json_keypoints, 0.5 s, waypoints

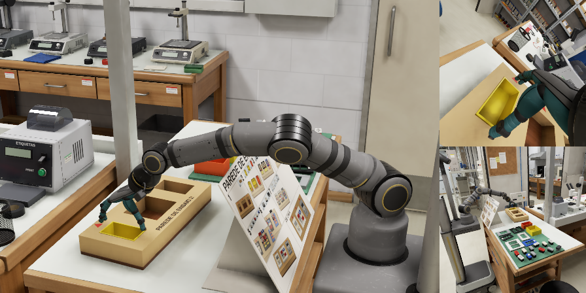R 660 126 74, -1 2 -100, 100 -9 -1, 81, tips 13 -20 98, 18 97 100, 3 97 101. Base. Camera 20 1239 793, 30 -88 -38, -95 -32 0
{"arm": {"points": [660.3, 122.7, 193.6, 609.4, 130.2, 74.1, 709.6, 121.0, 73.2], "thumb": [12.7, -19.7, 98.0], "index": [18.1, 97.4, 99.6], "middle": [3.4, 97.5, 100.6]}, "base": [0.0, 0.0, 0.000]}

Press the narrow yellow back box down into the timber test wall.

{"arm": {"points": [660.7, 122.2, 197.1, 615.2, 129.2, 77.5, 704.6, 121.0, 76.7], "thumb": [12.6, 6.3, 106.8], "index": [17.1, 78.8, 107.6], "middle": [3.4, 85.4, 105.7]}, "base": [0.0, 0.1, 0.000]}
